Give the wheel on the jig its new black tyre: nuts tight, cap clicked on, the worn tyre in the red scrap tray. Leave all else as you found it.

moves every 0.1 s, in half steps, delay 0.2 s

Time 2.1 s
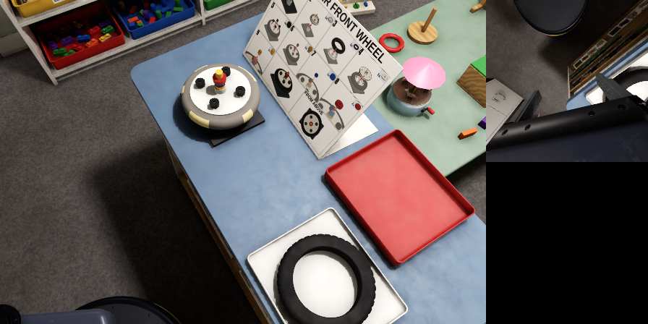C562 R508678233501600500493500600110e435576231

hold
B502503504
B508510516
B515519531
R502500503 B521528545
B526536556
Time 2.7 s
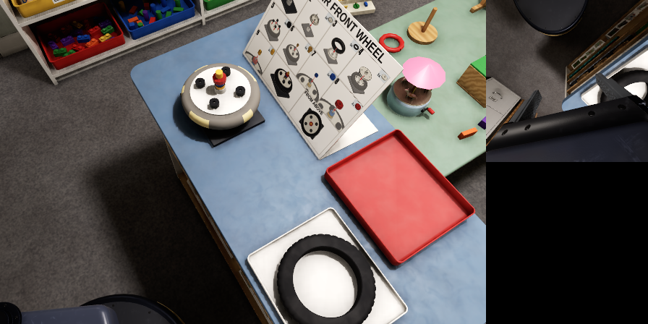C562 R510678239501600500490500599110e436576234

B530542565
B532545570
B533546572
B532544569
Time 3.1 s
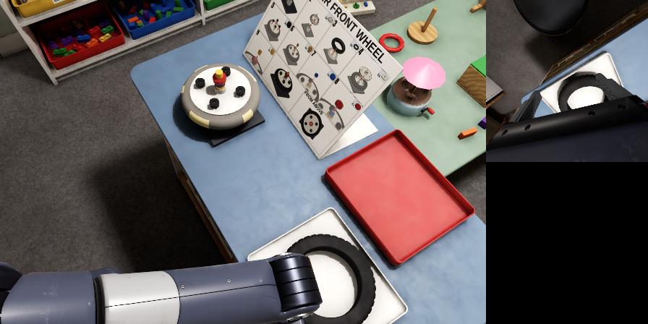C562 R517678277501600500473500596110e444576256

B529540563
B523532550
B517524538
B511514524
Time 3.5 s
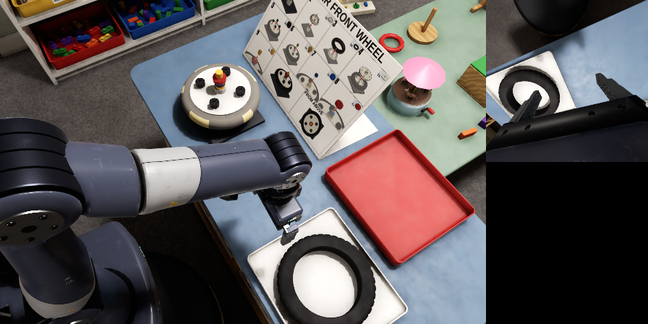C562 R516678320501600500454501589110e449576286

hold
hold
hold
hold
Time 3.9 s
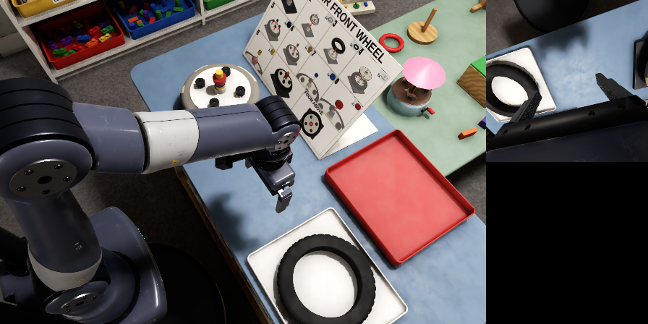C562 R514678332501600500449501586110e449576297

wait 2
R496492508
R488482522501500502500
R476472547
R465466571
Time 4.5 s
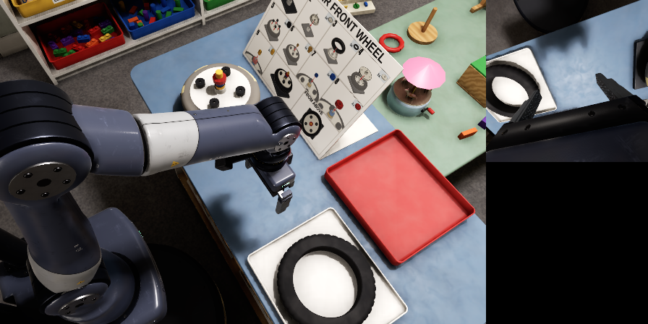C562 R514677332501600500449501586110e449575297

R456458589
R450450602
R450448605
R449446608
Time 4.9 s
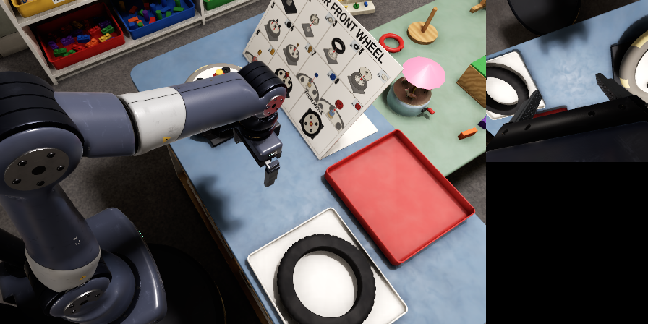C562 R508671344500600500449500586110e446575300

R448446606
R448448606
R450452605500498500500
R450456605
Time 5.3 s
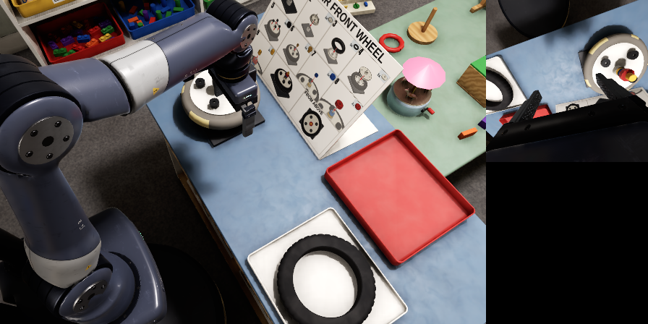C562 R497660367501600500449500586110e444576307

R452466601
R460482584501500502500
R472496559
R483506533
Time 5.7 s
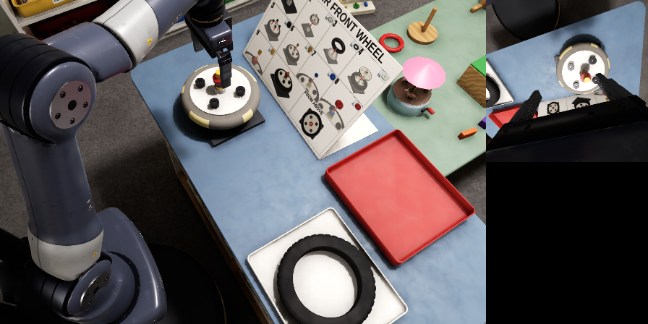C562 R485650391501600500449501586110e444580319

R493504512
hold
hold
R501500497
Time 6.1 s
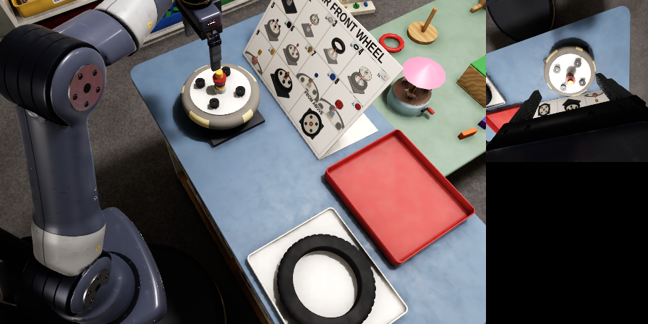C562 R480650402500600500449500586110e445583325

hold
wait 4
R499496496
hold
hold
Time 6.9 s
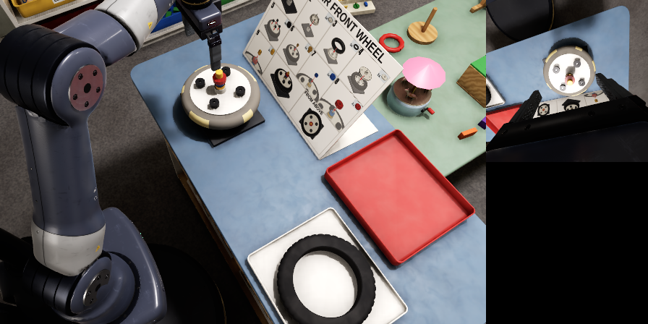C562 R480650402500600500449500586110e445583325

hold
R503494498500500500460
R507492500500500500460
R515512505500500500460
R521542510500500500460
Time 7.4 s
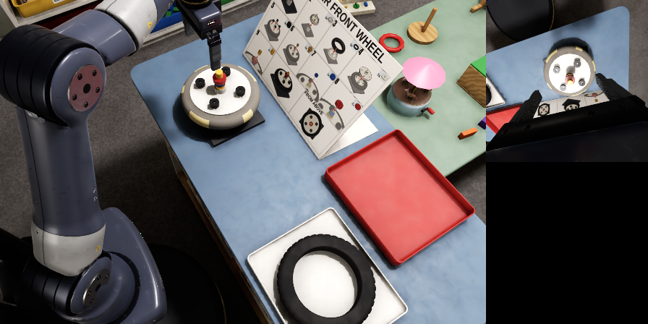C562 R480649402500600500449500586105e445583325

R528572513500500500460
R530586513500502500460
R524584508500502500464
R511566502
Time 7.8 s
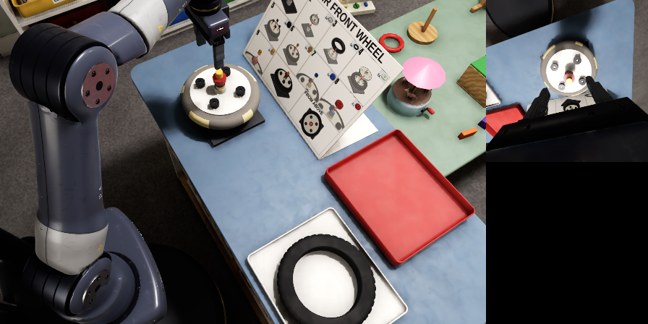C562 R484655404500600500449500586073e447586329

R503544501
R501526497
R501510497
hold
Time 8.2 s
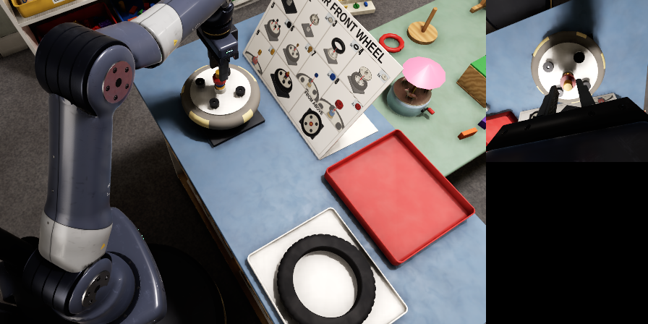C562 R488672406500600499449500586037e451590334

hold
R499498498500500500467
hold
hold
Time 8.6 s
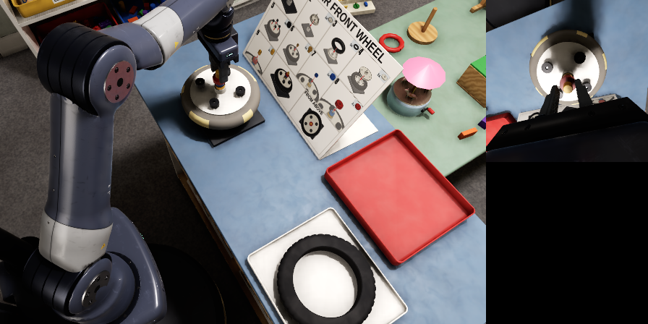C562 R488674406500600500449500586033e451590334

hold
R501498494
hold
hold
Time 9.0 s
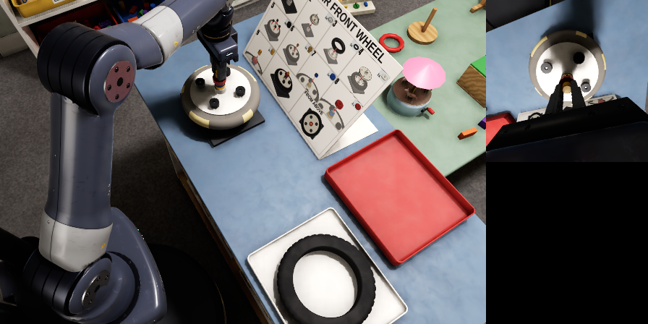C562 R488674406500600500449500586017e451591334

hold
R501484494
R498472494
R488470496
R470482498
R444506499
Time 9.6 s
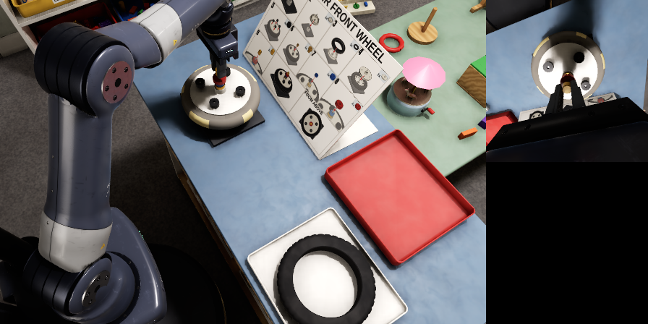C562 R487671406500600500449500586017e451590333

R422530499
R408548498
R404558496
R407566497
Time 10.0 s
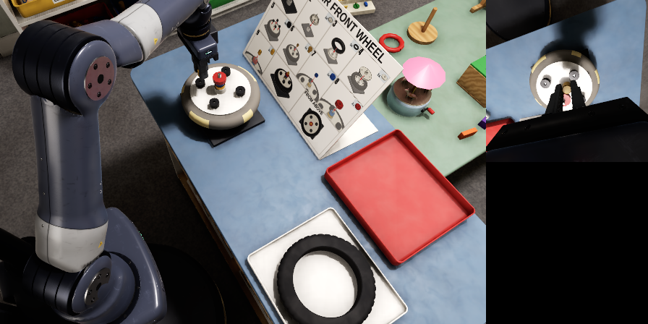C562 R474674406500600499449501586017e446588332

R415570499
R428582497
R447590496
R469584497
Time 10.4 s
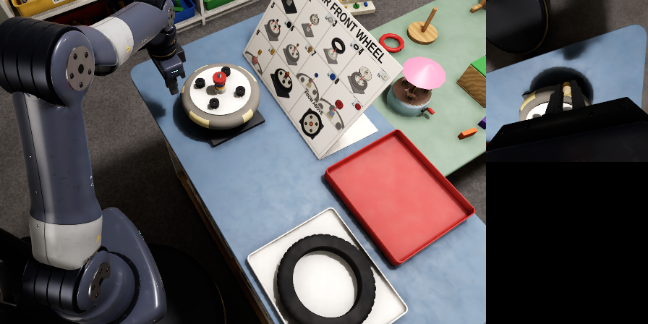C562 R457687406500600499449501586017e438587334

R487568499
R497544499
R501526497500500500515
R501510497
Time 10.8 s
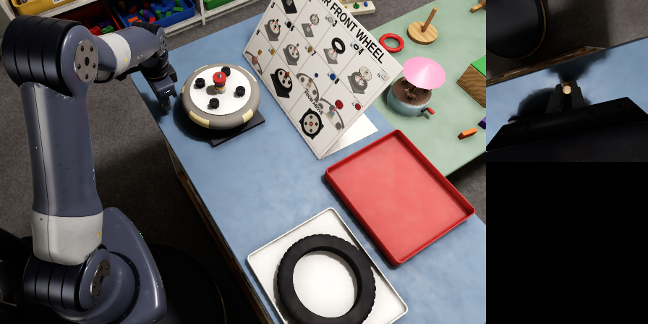C562 R449706406500600499449500586017e437592341

hold
hold
hold
hold
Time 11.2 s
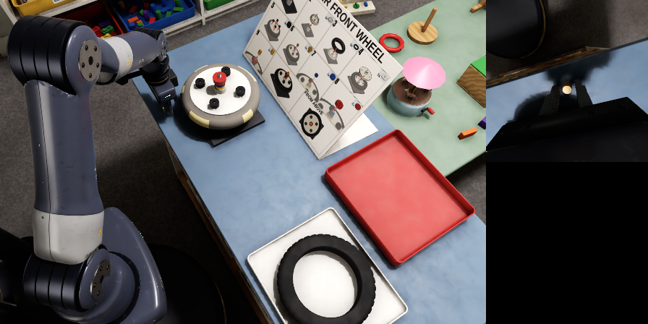C562 R449708406500600499449500586032e437594343

R500484500
R502466499502502499517
R503442498502516499500
R509426496500534500500
R523422499500558500500
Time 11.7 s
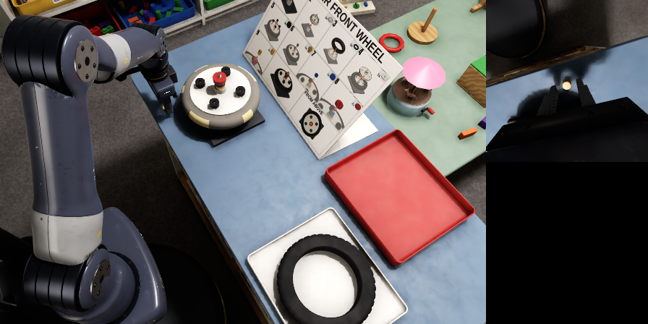C562 R449705406500600500450500586038e437593342

R538424499500582500500
R549434499500592500500
R557440499500594500500
R563446497500594500500
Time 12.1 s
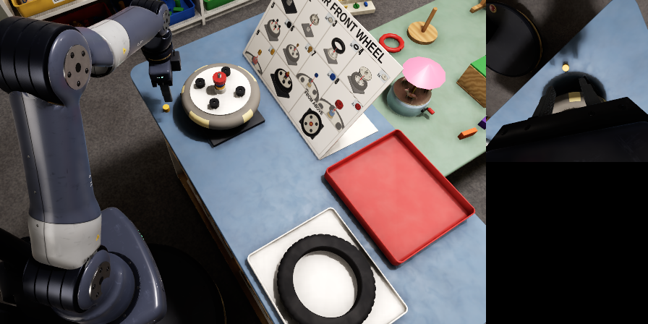C562 R455687406500600500497500600049e437587335

R565450498500592500500
R568452498500592500500
R569458500497592499500
R572464500497588499500
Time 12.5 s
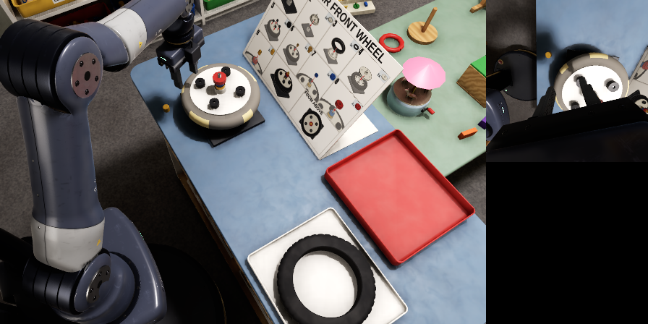C562 R469676406500600501563500578049e442586331

R568474498500574500500
R555492497502548499500
R539512498501524497500
R521532498
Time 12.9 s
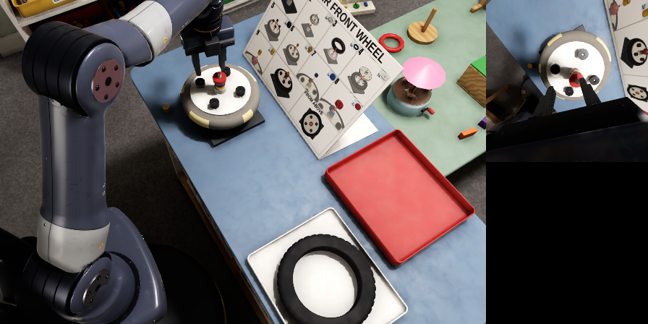C562 R484669406499600500596501528049e448588332

R508542497500502500500
R498534497
R498522497
R499508498
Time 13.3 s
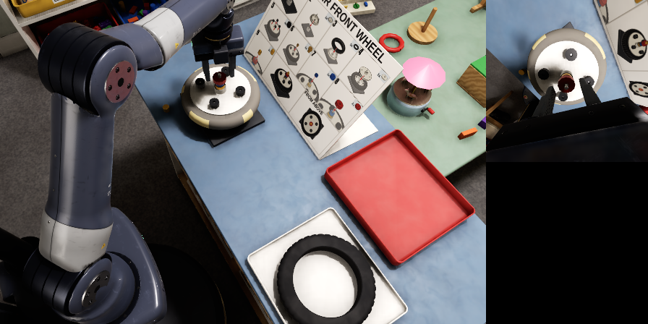C562 R488675406500600500598500522049e451591334

hold
hold
hold
R499498498500500500460
R500498500500492500460
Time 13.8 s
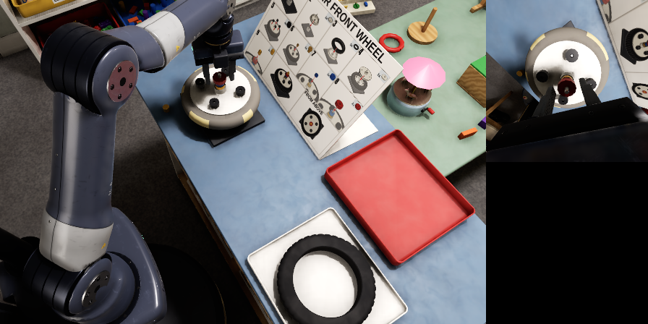C562 R488678406500600500598500522049e451591335

R500498500500452500460
R499498498502406499464
R501498497503386501500
R501498497501382502500
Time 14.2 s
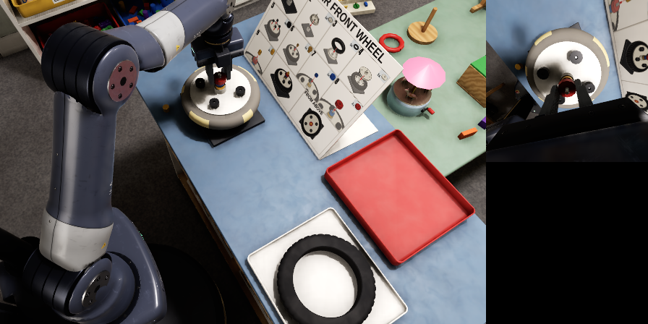C562 R488678407500600500589500546032e451592335

R501498497503380501500
R501498497502380499500
R501498497502382499500
R501498497503382501500
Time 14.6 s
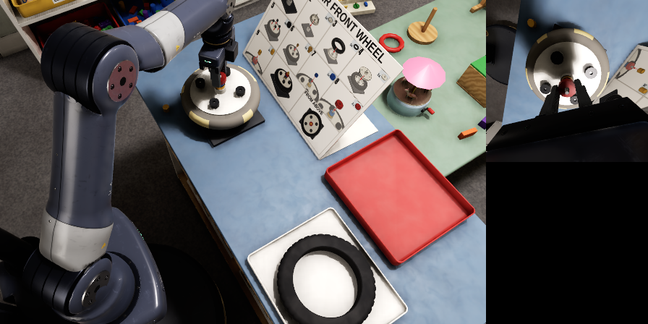C562 R488678407500600500521500598031e451591335

R501498497501378502500
R501498497501382502500
R499498498501380502500
R499498498501380502500
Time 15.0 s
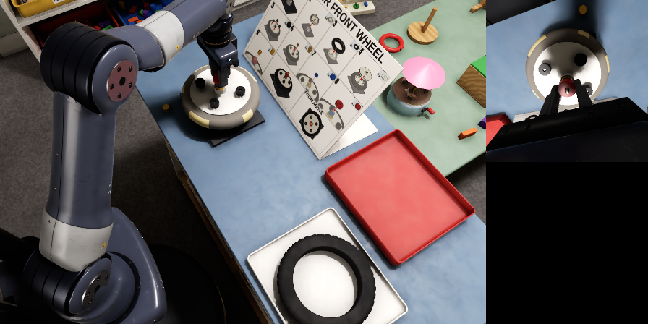C562 R488678407500600500447501585031e451591335

R499498498502382503500
R499498498502382503500
R499498498501382502500
R499498498501380502500
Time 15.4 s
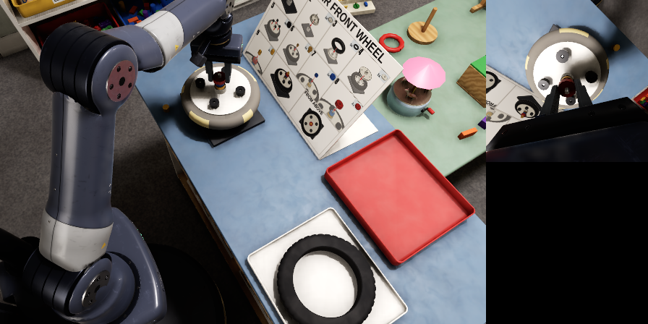C562 R488678406501600500400501502031e451591335

R499498498501382502500
R499498498501380502500
R499498498501380502500
R499498498500382500500
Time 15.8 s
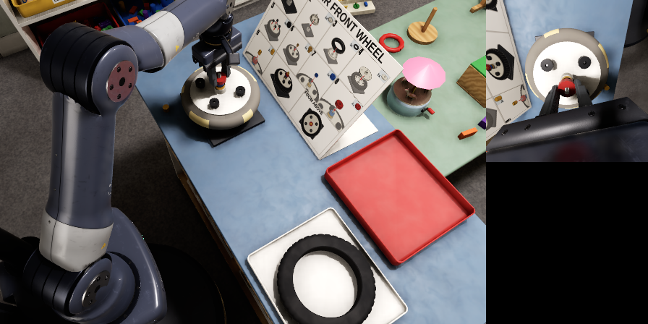C562 R488678407500600500427501431031e451591335

R499498498500382500500
R499498498500382500500
R499498498501382502500
R499498498501390502512
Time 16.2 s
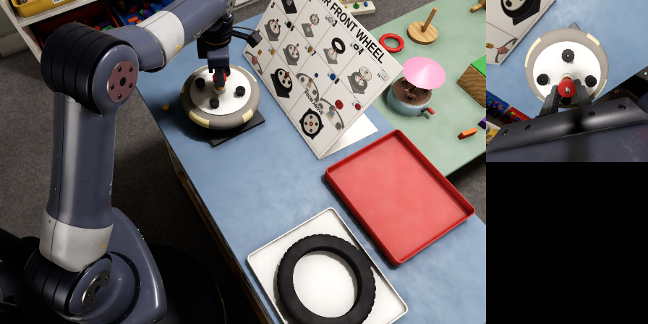C562 R488678407500600500519500402031e451591335

R499498498501432502500
hold
R501498497502496499500
R501498497502508499500
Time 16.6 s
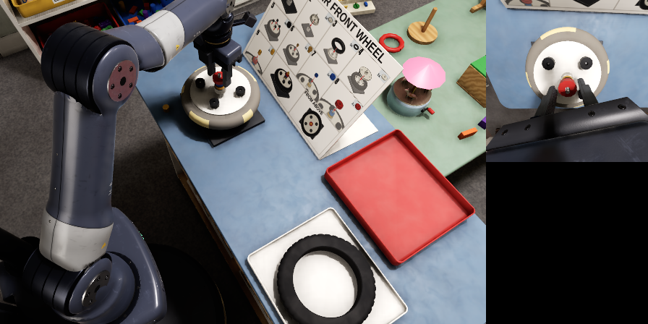C562 R488678407500600500574500433043e451592335

R501498497500550500500
R501498497500594500500
R501498497500614500500
R499498496500620500500
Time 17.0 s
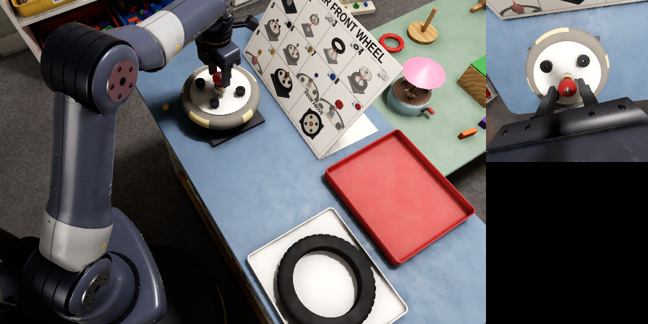C562 R488678407500600500563500422043e451591335

R499498496498620501500
R499498498498620501500
R499498498499620498500
R499498498499618498500
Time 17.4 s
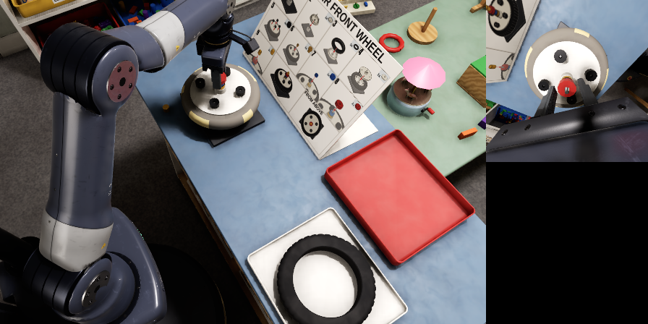C562 R488678407500600500470500405043e451591335

R501498497500620500500
R501498497500618500500
R501498497500620500500
R499498498500618500500
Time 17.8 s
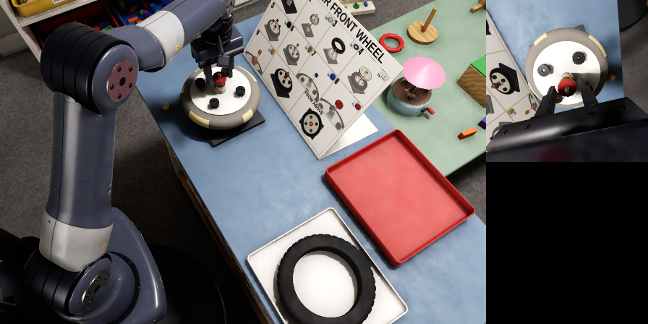C562 R488678407500600500407500463043e451591335

R501498497500618500500
R501498497500616500500
R499498496498618501500
R498498497498618501500
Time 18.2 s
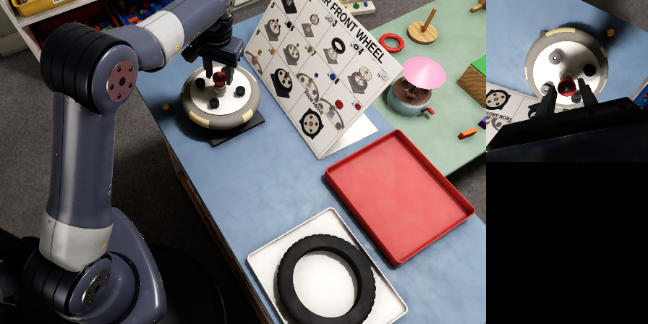C562 R488678407500600500413500549043e451591335

R499498498500618500500
R499498498500618500500
R501498497500618500500
R501498497499618498500
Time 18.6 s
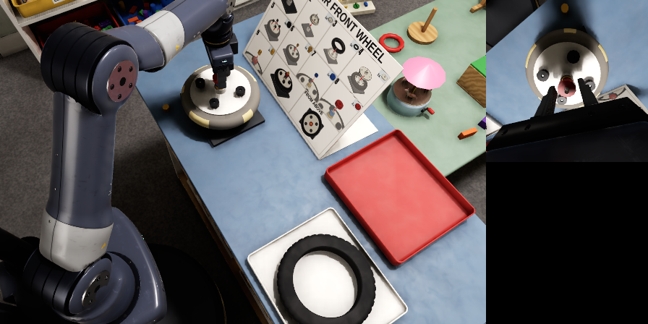C562 R488678407500600500483500599043e451591335

R501498497499620498500
R499498498500620500500
R501500497500618500500
R501498497500612500460
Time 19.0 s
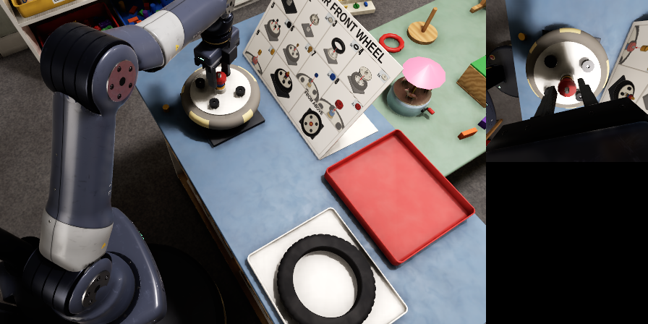C562 R488678407500600500566500575043e451591335

R501498497500570500460
R499498498500526500460
hold
R499498498500492500500
